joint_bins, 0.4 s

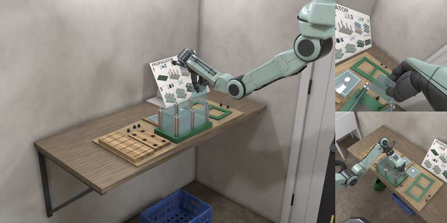R joints 13 45 64 -43 -104 78, 700 -292 1081, -1 -8 -100, -24 -97 8, 0, tips 20 47 148, 31 64 150, 8 63 149, -14 52 67. Torso joints 770. Base. Camera -223 1640 1913, 46 -79 -41, -86 -50 0

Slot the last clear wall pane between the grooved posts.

128 123 113 131 143 142 1 128 128 128 128 128 128 128 128 128 128 128 128 128 128 128 128
